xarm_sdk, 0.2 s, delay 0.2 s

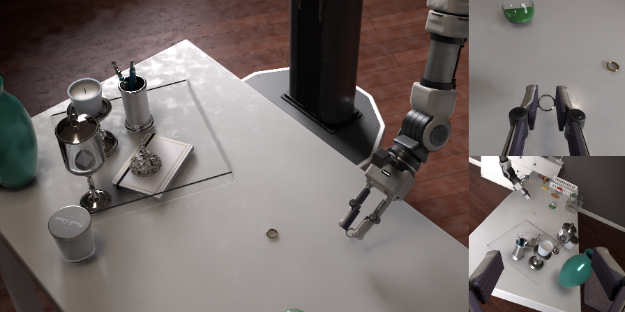R 672 -113 452, -6 95 -30, 90 18 40, 96. L 514 722 52, 84 5 -54, 6 -100 0, 20. Camera 1215 1320 1148, -42 -57 -71, -77 63 -5
right.set_servo_cartesian([672.2, -113.4, 452.5, 126.9, -60.4, 150.4])
right.set_gripper_position(850)
left.set_servo_cartesian([514.0, 722.0, 52.0, 179.9, -57.1, 3.3])
left.set_gripper_position(181)

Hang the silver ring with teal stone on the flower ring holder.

right.set_servo_cartesian([672.9, -113.2, 452.1, 126.8, -60.4, 150.4])
left.set_servo_cartesian([514.4, 722.3, 57.9, 179.7, -57.2, 3.3])
left.set_gripper_position(6)
